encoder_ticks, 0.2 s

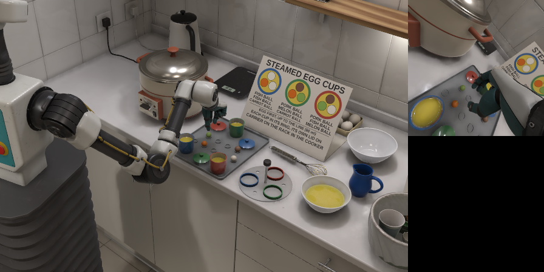R joints 27 30 96 33 -85 -3, 547 -383 94, 0 -1 -100, 99 12 0, 32, tips 15 24 124, 24 71 125, 6 70 125, -10 40 66, -21 39 59. Torso joints 407. Base. Camera -952 -1046 1236, 73 34 -59, 42 -91 0
2356,2386,3141,2424,1084,2010,32,15,24,124,24,71,125,6,70,125,-10,40,66,-21,39,59,407,0,0,2048

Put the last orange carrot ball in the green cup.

2297,2391,3199,2426,1090,2040,32,15,23,124,24,71,125,6,71,125,-10,40,65,-21,39,59,407,0,0,2048
